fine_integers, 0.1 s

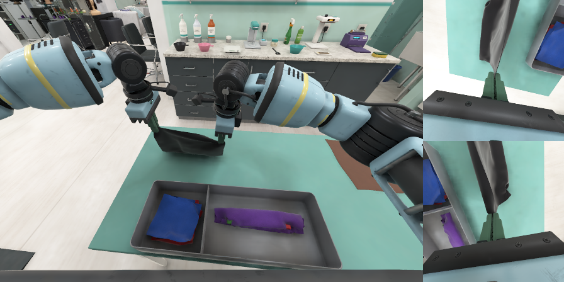R 538 -33 988, 11 6 -99, 99 -11 10, 2. L 561 187 1016, 10 -2 -100, -99 11 -10, 2. Base. Head 0 46. Camera 179 0 1346, 70 0 -72, 0 -100 0
53765,-3289,98810,23079,20839,1933,176,56128,18723,101635,-20539,22946,-1179,192,0,0,0,-7,8007

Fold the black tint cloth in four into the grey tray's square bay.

52094,-3174,97209,23206,20935,1698,288,54469,18939,100101,-20643,23044,-992,294,-1,-3,0,-11,8007
